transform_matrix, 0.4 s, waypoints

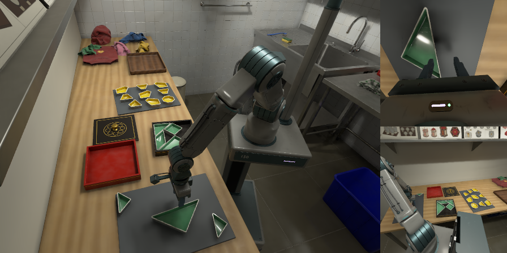R 389 -339 64, -1 0 -100, -90 -44 1, 50. Base. Camera 839 -302 802, -77 -2 -64, -8 99 6
matrix: 0.442 -0.897 -0.006 0.389 -0.897 -0.442 -0.002 -0.339 -0.001 0.006 -1.000 0.064; gripper: 0.050
base: 0.000 0.000 0.000

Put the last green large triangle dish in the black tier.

matrix: 0.478 -0.878 -0.001 0.455 -0.878 -0.478 -0.003 -0.324 0.002 0.003 -1.000 0.056
